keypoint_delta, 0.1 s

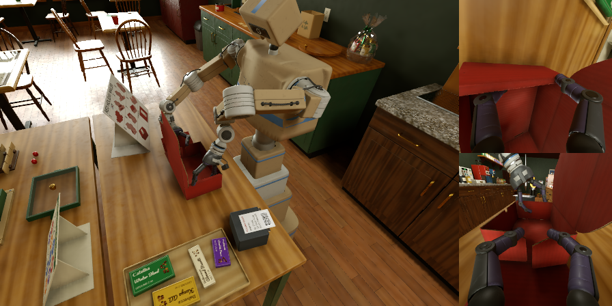R -217 743 896, 47 4 -88, -88 -1 -47, 37, tips 0 -26 145, 0 27 145. L -102 753 668, -42 83 -36, -61 -56 -57, 63, tips 0 41 146, 0 -39 146. Base. Camera 825, 1 66 75, 100 -2 0

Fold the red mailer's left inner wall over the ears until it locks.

R501505501512503507487500493t500492501i500507501 L499502498503504505503497495t500498500i500502500 B500500500
